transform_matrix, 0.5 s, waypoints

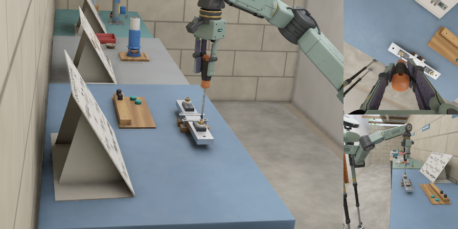R 708 -135 236, 1 1 -100, 54 -84 0, 30. Base. Camera 1107 1438 681, -18 -92 -35, -98 17 7
matrix: 0.839 0.544 0.006 0.708 0.544 -0.839 0.008 -0.135 0.010 -0.004 -1.000 0.236; gripper: 0.030
base: 0.000 0.000 0.000

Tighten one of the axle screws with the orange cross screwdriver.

matrix: 0.837 -0.547 -0.002 0.709 -0.547 -0.837 0.000 -0.140 -0.002 0.001 -1.000 0.233; gripper: 0.000
